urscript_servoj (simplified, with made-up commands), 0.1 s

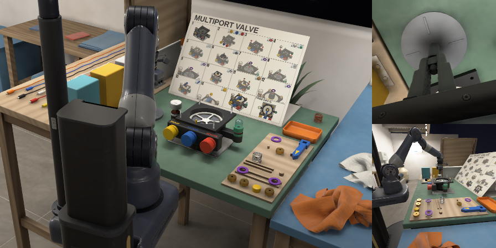R joints -19 46 67 0 67 31, 568 176 76, 0 0 -100, -22 -98 0, 12. Torso joints 479. Base. Camera -966 -470 870, 84 27 -48, 32 -95 4
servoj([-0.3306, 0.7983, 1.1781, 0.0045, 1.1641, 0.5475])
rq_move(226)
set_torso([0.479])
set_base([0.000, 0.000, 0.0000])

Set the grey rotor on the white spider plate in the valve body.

servoj([-0.3297, 0.7824, 1.1611, 0.0045, 1.1970, 0.5469])
rq_move(255)
